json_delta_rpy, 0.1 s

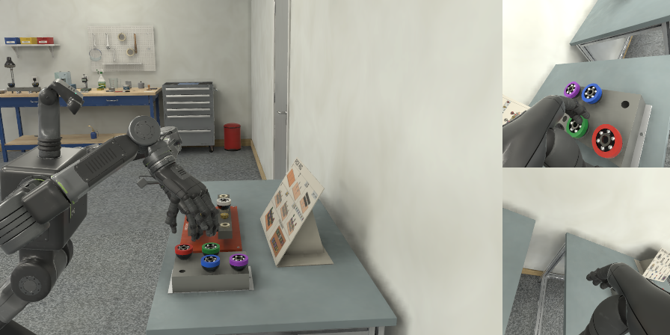R 474 -432 320, 0 0 -100, 88 -47 -1, 96, tips 15 -12 123, 21 106 124, 4 106 125, -13 107 122, -28 104 102. L 428 -51 136, -1 0 -100, -77 63 1, 74, tips 15 -2 125, 24 -91 126, 6 -91 125, -10 -40 66, -21 -39 60. Base. Camera 535 -1391 706, 7 96 -26, 100 -8 -1

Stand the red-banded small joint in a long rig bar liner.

{"right": {"position": {"x": 0.0, "y": 0.3, "z": 0.1}}, "left": {"position": {"x": -1.1, "y": -2.9, "z": -0.6}}}
